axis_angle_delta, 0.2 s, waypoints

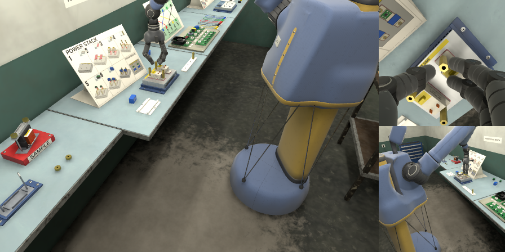R 775 -197 930, 0 0 -100, -96 -26 0, 17, tips 0 -21 176, 15 19 179, -15 19 178. Base. Camera 751 1184 1579, -10 -77 -63, -99 11 3

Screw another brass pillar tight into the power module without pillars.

position: -0.4 -0.1 0.0; rotation: 0.00 0.01 1.00 26.3; gripper: 1.7; thumb: 0.0 0.1 0.0; index: 0.0 0.0 0.0; middle: 0.0 -0.1 -0.1
base: 0.0 0.0 0.0
